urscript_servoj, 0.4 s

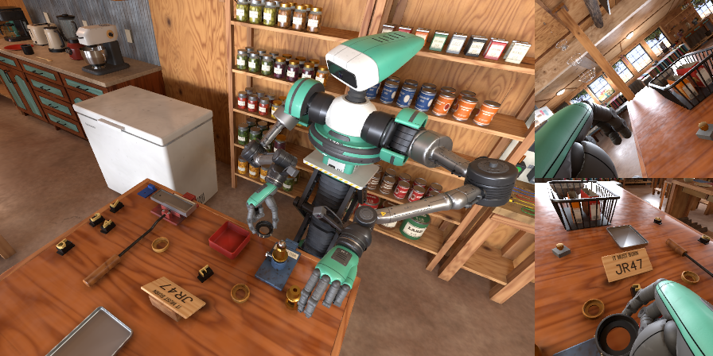R joints 42 19 -46 114 10 -93 93, 509 0 162, 26 46 -85, 86 -52 -1, 35, tips 15 12 124, 15 78 125, 6 45 62, -10 43 56, -22 42 51. L joints 111 55 -118 101 20 -43 91, 656 251 242, 58 3 -81, -81 -4 -58, 46, tips 15 -16 124, 24 -77 125, 6 -77 125, -10 -40 66, -22 -39 59. Torso joints 368. Base. Camera 944 328 794, -62 -47 -62, -64 77 6
servoj([0.7300, 0.3275, -0.8099, 1.9925, 0.1803, -1.6317, 1.6314]) # right
rq_move(163) # right
set_thumb([0.015, 0.012, 0.124]) # right
set_index([0.015, 0.078, 0.125]) # right
set_middle([0.006, 0.045, 0.062]) # right
set_ring([-0.010, 0.043, 0.056]) # right
set_little([-0.022, 0.042, 0.051]) # right
servoj([1.9388, 0.9633, -2.0645, 1.7557, 0.3506, -0.7485, 1.5876]) # left
rq_move(133) # left
set_thumb([0.015, -0.016, 0.124]) # left
set_index([0.024, -0.077, 0.125]) # left
set_middle([0.006, -0.077, 0.125]) # left
set_ring([-0.010, -0.040, 0.066]) # left
set_little([-0.022, -0.039, 0.059]) # left
set_torso([0.368])
set_base([0.000, 0.000, 0.0000])

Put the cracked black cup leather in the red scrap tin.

servoj([0.7095, 0.4251, -0.7814, 1.9061, 0.1665, -1.6768, 1.6250]) # right
rq_move(202) # right
set_thumb([0.015, 0.022, 0.124]) # right
set_index([0.015, 0.070, 0.125]) # right
set_middle([0.007, 0.045, 0.062]) # right
set_ring([-0.010, 0.043, 0.055]) # right
servoj([1.9378, 0.9630, -2.0646, 1.7551, 0.3497, -0.7485, 1.5884]) # left
rq_move(134) # left
set_ring([-0.010, -0.040, 0.065]) # left
